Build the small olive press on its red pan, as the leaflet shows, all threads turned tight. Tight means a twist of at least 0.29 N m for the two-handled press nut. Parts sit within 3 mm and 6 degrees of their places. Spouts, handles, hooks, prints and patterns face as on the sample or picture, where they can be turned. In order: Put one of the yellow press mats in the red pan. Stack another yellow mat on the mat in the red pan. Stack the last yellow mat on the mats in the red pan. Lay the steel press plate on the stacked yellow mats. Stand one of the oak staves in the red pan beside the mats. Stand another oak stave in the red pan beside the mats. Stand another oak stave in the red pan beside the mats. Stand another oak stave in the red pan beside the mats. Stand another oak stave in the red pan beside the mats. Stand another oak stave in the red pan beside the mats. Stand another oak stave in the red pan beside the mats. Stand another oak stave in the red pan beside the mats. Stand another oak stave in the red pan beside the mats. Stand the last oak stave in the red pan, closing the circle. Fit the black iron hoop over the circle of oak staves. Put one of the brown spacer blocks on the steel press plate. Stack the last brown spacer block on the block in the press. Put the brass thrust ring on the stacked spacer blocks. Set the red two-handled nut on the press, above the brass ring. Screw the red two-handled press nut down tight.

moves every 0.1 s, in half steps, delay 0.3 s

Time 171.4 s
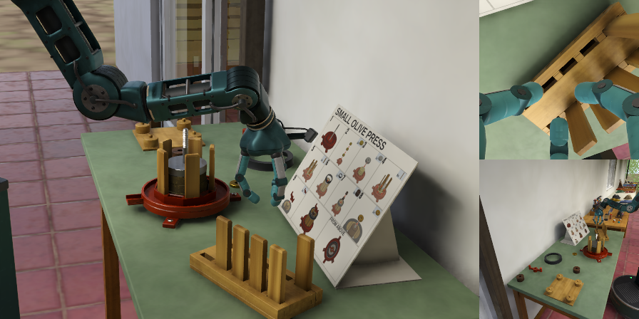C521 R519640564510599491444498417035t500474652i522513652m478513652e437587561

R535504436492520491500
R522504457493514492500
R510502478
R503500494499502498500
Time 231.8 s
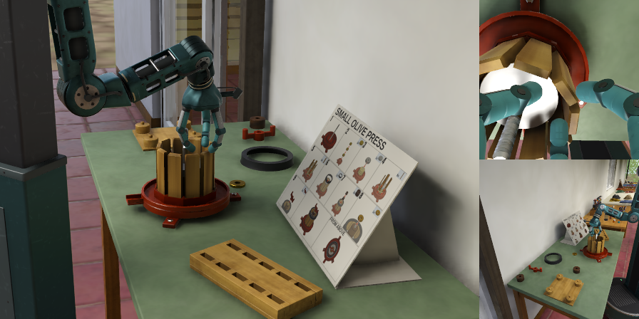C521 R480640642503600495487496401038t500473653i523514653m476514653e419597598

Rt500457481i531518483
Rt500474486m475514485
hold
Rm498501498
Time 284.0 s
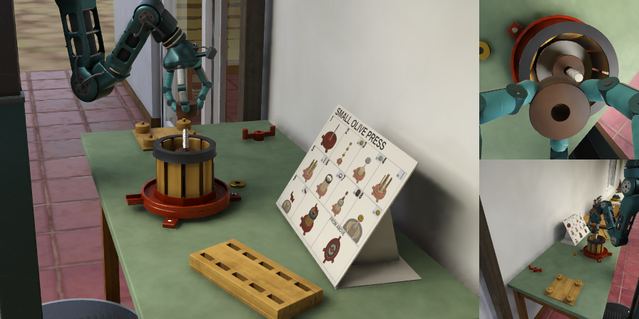C521 R469621659513596476411500454046t500470652i527515652m472516652e406614685

R498500489i480492492m520486491
R496502464502500501500i480492492m520486491
R497508454504500501500i480492492m520486491
R499516461i480492492m520486491
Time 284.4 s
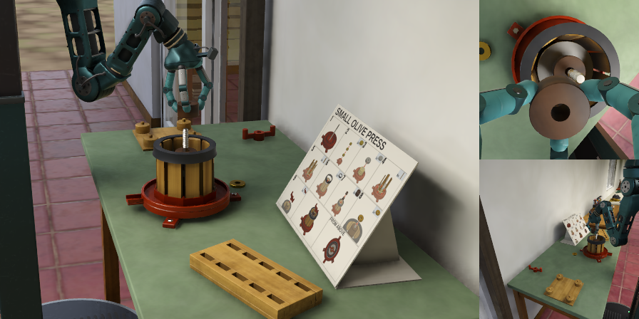C521 R470621660513596475411500454046t500470652i527515652m472516652e406614685

R500520475501500503500i480492492m520486491
R500520489i480492492m520486491
R499516497i480492492m520486490
R499514502i480492492m520486490
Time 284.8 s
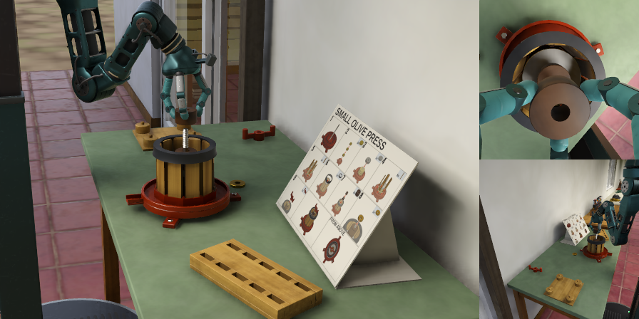C521 R469624651512597478412500453046t500470652i527515652m472516652e407614682

R499520502i480492492m520486490
R500530500i480492492m520486490
R500540500i480492492m520486490
R500552500t499515495i480492492m520486490
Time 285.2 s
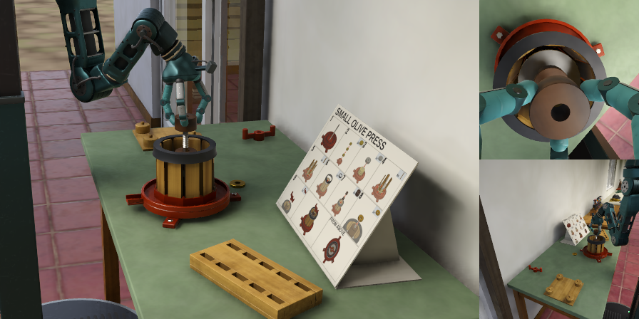C521 R469627650512597478411500454046t500470652i527515652m472516652e405614683

R499552502i480492492m520486490
R499536502i480492492m520486490
R500518500i480492492m520486490
Ri480492492m520486490
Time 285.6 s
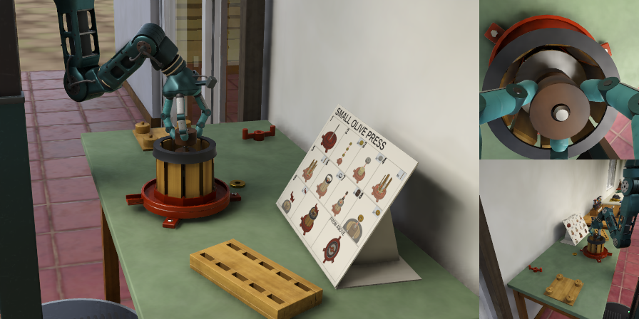C521 R469637650511597478411500454046t500470652i527515652m472516652e400614687

Ri480492492m520486490
R500500500i481492492m520486490
Ri481492492m520486490
Rt500508497i489496496m511492495
Rt500501500i499500500m501499500
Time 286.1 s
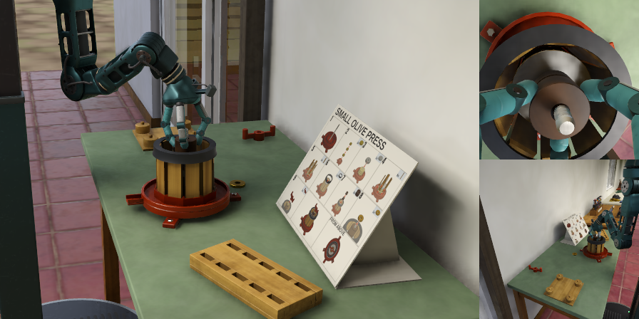C521 R469641650512597478411500454046t500470652i527515652m472516652e398615688

Rt500499500i501500500m499500500
Rt500498500i501501500m499501500
Rt500498500i501501500m499501500
Rt500498500i502501500m498501500
Rt500497500i503502500m497502500
Rt500497500m498501500
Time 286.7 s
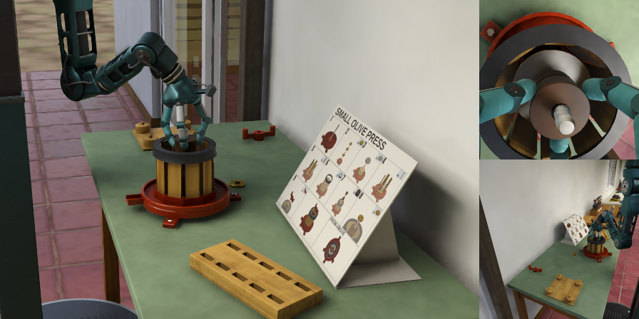C521 R469641650512597478411500454051t500467652i529517652m469518652e398615688

Rt500497500i502501500
hold
R500488500i501501500
R500462500
R500444500
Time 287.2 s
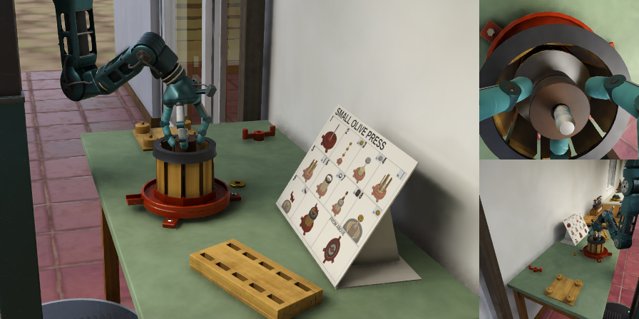C521 R469641650512597478411500454057t500464652i532518652m467519652e398615688

R500444500
R500460500
R500480500
hold
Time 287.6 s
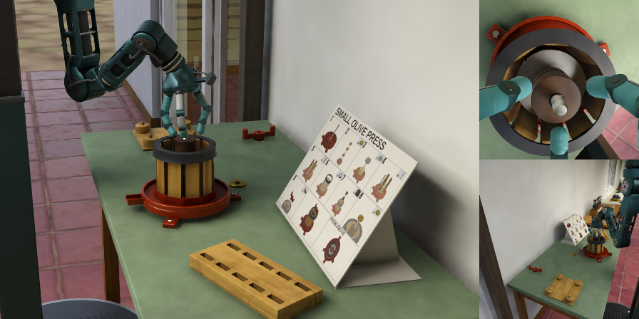C521 R469634650512597477411500453059t500463652i533519653m467519652e401614686

hold
hold
Rt500498501i502501501m499501501
Rt500488503i510506503m490506503
Rt500472504i525514503m476514504
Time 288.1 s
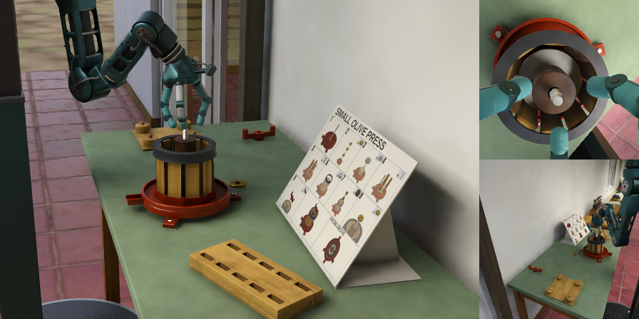C521 R469628651512597478411500453059t500463652i533519653m467519652e404614684

Rt500464501i534520500m466520501
Rt500469498i530518497m470518497
Rt500479496
hold
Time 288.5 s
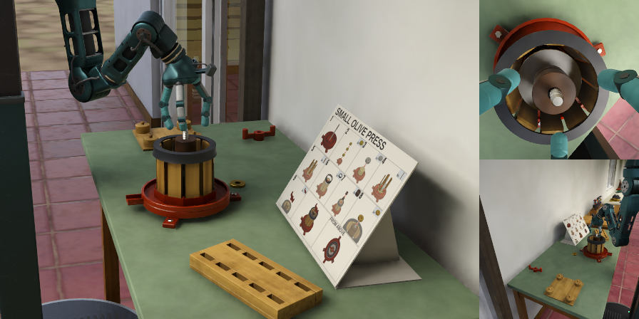C521 R469628650512597478411500453096t500443656i548528656m452528656e404614684

hold
hold
hold
R524504515506500502500t500510500i496498500m504497500
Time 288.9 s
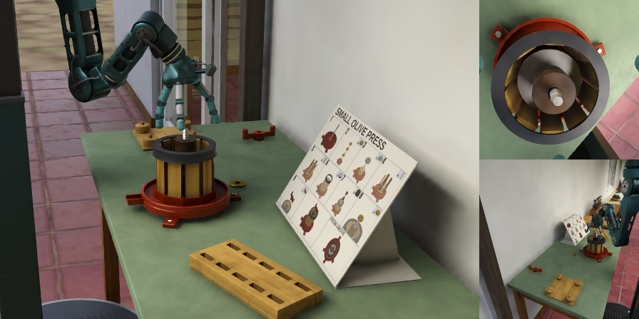C521 R469628650512597478411500453148t500417653i572542653m428541653e404614684

R553506531511500504500t500513500i491495500m509495500
R573510545514500507500t500511500i490494500m510494500
R587516554514500507500t500507500i491495500m510494500
R587528559513500505500t500505500i491495500m510494500
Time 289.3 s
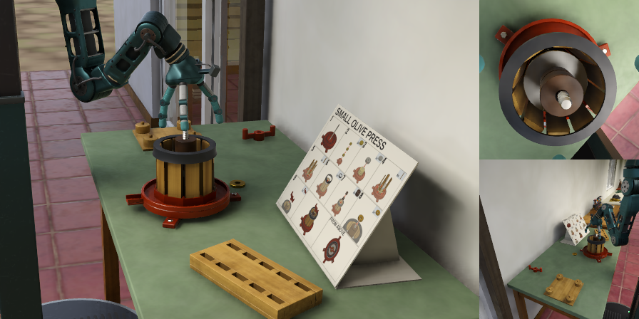C521 R472629653511597480411500453144t500421653i570541653m430540653e405614684

R579542558512500502500t500504500i491495500m510494500
R564562554510502501500t500505500i491495500m510494500
R548578549508504503500t500506500i491495500m510494500
R533590546508508503500t500508500i491495500m510494500
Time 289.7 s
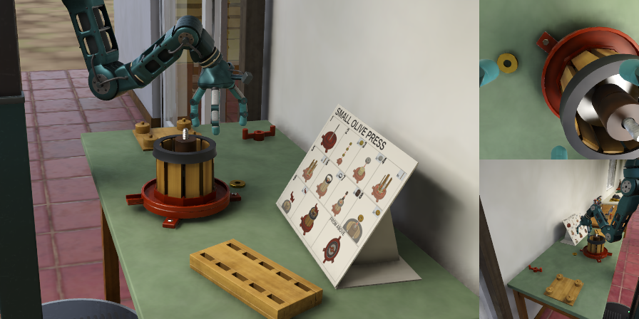C521 R491634665505599490411500454118t500432653i558534653m443533653e418611681

R521598542508508503500t500508500i491495500m510494500
R513602541506508502500t500508500i490494500m510494497
R509598539504508499500t500508500i490494496m510494492
R506578530504506499500t500508500i490494492m510494488
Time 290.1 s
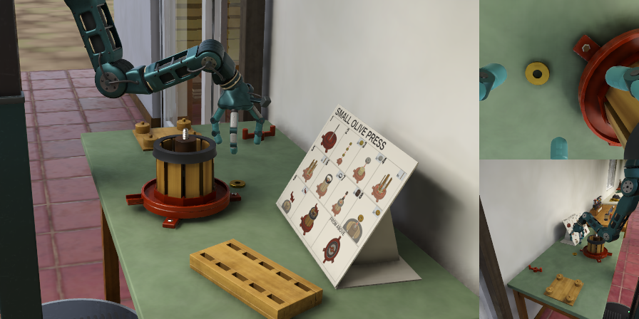C521 R500652676501600496410500457095t500440653i547527653m455526653e421610684

R503554520503504499500t500509500i490494487m504497494
R500528511t500512494i496498493m503498494
R499510502500502500500t500512490i497498494
Rt500511488i499500498m501500498
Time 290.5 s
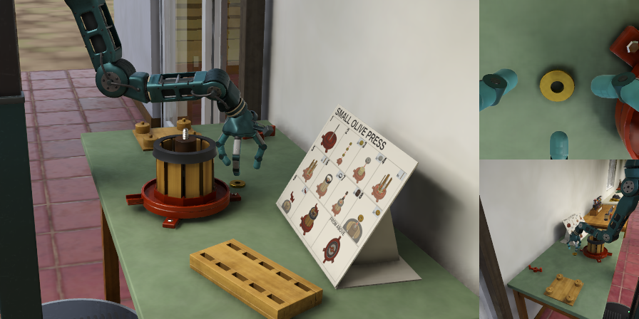C521 R502670684500600500408500462068t500450653i534520647m468518643e421611686

Rt500505500i494497496m505497497
Rt500498501i500500499m500500499
R496508499t500501497
R492524497501500498500t500503497i497498499m503498499
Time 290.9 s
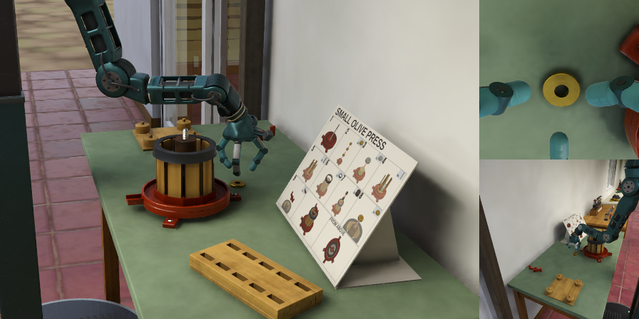C521 R503673684500600500407500463054t500463644i530517640m470517640e421611687

R492536499t500501497i501501500m499501500
R496538501t500500498
R500536500t500500497
R500532500m499501501
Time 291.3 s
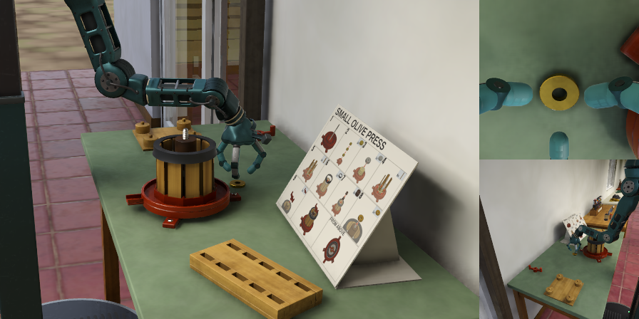C521 R502676684501600500407500463049t500466642i528516639m472516638e420611686

R500522500
hold
hold
Rt500503498i497498498m503498498
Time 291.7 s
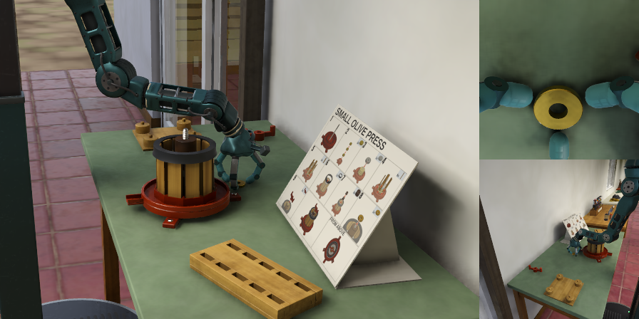C521 R501683684500600500407500463052t500466639i530517639m470517639e421611686

Rt500505498i495497498m505497498
hold
Rm504498499
Ri495497500m505497500
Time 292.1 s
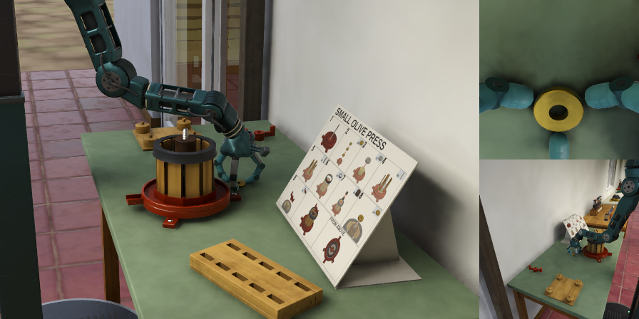C521 R501684684501600500407501463049t500467638i528516638m472516638e421611686

hold
Rt500503500i499500500m501500500
Rt500504498i498499498m502499498
Rt500507497i494496496m506496496
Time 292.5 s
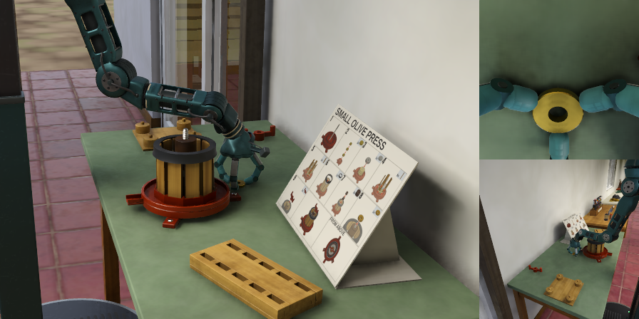C521 R501684684501600500407501463040t500471637i524514637m477514637e421611686

Rt500509495i489494493m511494493
R500496500
R500480500
R500462500
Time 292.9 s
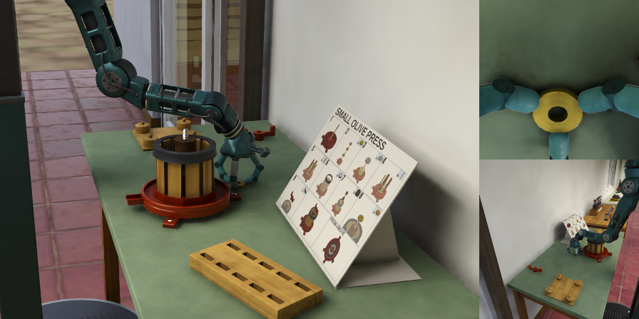C521 R501684684501600500407500463037t500472636i523513636m477513636e421611686

R499444497
R496430492
R494416481
R490406473502502501500
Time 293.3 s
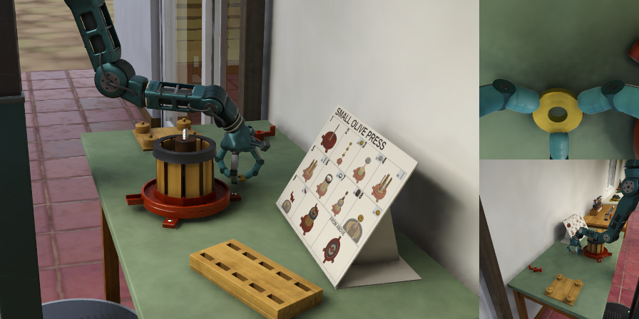C521 R501678684501600500407501463037t500473636i523513636m477513636e420611686

R488402468
R485404463499502502500
R482406460
R475410457499502502500
